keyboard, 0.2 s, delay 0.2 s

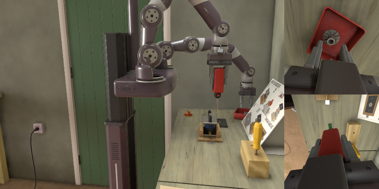R 326 196 1103, -1 100 1, 100 1 -6, 46. L 646 443 1567, 0 100 0, -98 0 22, 44. Base. Camera 518, -1 22 98, 100 3 0

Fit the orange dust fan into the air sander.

R> x10 L> a45 f1 w11
